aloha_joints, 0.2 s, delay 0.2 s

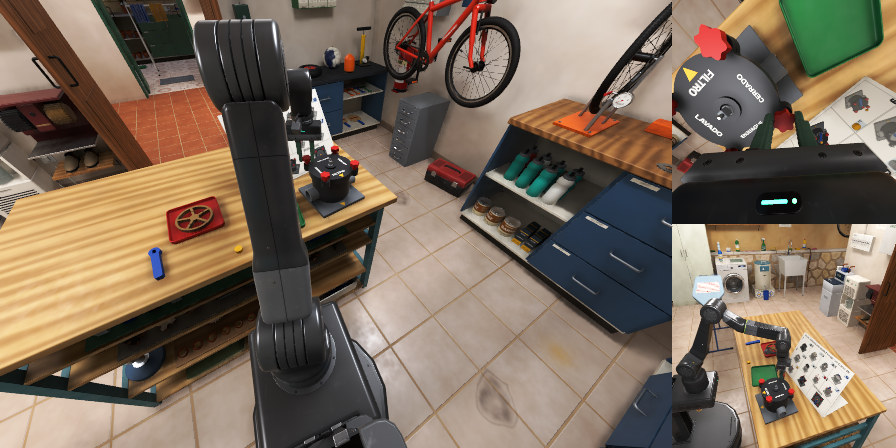R joints 12 36 65 0 79 8, 592 -184 160, 0 0 -100, 35 94 0, 30. Torso joints 386. Base. Camera -95 -29 586, 62 -24 -74, -36 -93 0
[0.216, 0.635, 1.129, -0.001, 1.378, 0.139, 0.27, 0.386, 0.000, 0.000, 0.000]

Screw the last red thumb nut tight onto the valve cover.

[0.216, 0.637, 1.128, 0.000, 1.379, 1.082, 0.18, 0.386, 0.000, 0.000, 0.000]
